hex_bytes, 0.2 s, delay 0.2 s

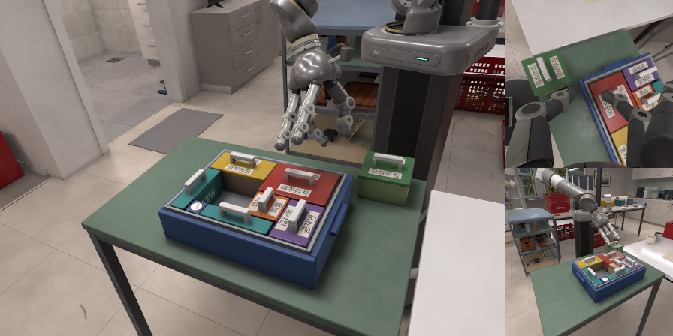R 142 369 660, 24 84 -48, -80 -11 -59, 45, tips 0 -35 176, 30 125 157, 0 33 178, -30 122 159. Camera 1287, -5 56 83, 100 9 0

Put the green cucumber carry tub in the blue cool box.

8E96848C78E982C67AB41800800800800800800800800800800800800
